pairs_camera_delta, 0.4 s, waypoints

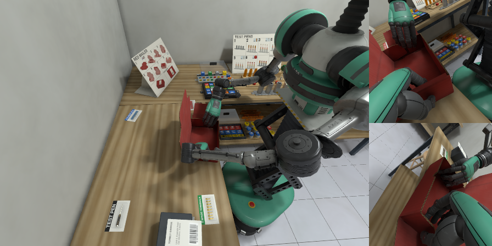R 145 -2 958, -25 67 70, -16 69 -71, 21, tips 15 27 124, 22 62 126, 4 63 125, -13 63 122, -28 64 109. L 106 172 802, 31 71 63, -18 69 -70, 4, tips 17 -52 119, 23 -71 129, 4 -71 125, -17 -69 124, -30 -92 108. Base. Camera 713, -1 -72 -69

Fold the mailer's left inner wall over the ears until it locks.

R: position x=-34 y=-7 z=+5 rotation rx=+0.5 ry=-2.3 rz=+2.9 grip=+12 thumb thumb_x=+0 thumb_y=-5 thumb_z=+1 index index_x=-1 index_y=+9 index_z=+0 middle middle_x=+0 middle_y=+7 middle_z=+0 ring ring_x=+1 ring_y=+9 ring_z=+0 little little_x=+0 little_y=+10 little_z=+0 | L: position x=+1 y=+5 z=+3 rotation rx=-0.4 ry=-0.2 rz=-0.3 grip=-4 thumb thumb_x=+5 thumb_y=-22 thumb_z=-14 index index_x=-1 index_y=+10 index_z=-1 middle middle_x=+0 middle_y=+3 middle_z=-1 ring ring_x=+1 ring_y=+12 ring_z=-3 little little_x=+2 little_y=-1 little_z=+0 | base forward=+0 left=+0 turn_left=+0.0
